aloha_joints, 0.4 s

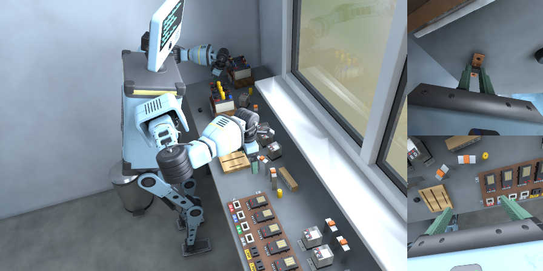R joints 29 104 -6 125 105 -85 32, 333 -436 204, 0 1 -100, 0 -100 -1, 110. L joints 68 64 -58 93 -110 109 171, 403 480 25, -32 21 -92, -56 -83 0, 19. Torso joints 466. Base. Camera 96 -1275 1113, 7 76 -65, 96 -22 -15
[1.191, 1.113, -1.006, 1.627, -1.927, 1.894, 2.979, 0.17, 0.510, 1.822, -0.111, 2.174, 1.826, -1.488, 0.556, 1.00, 0.466, 0.000, 0.000, 0.000]

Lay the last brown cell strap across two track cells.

[1.413, 1.110, -1.066, 1.711, -1.932, 1.982, 2.643, 0.00, 0.495, 1.818, -0.105, 2.171, 1.821, -1.487, 0.556, 1.00, 0.468, 0.000, 0.000, 0.000]
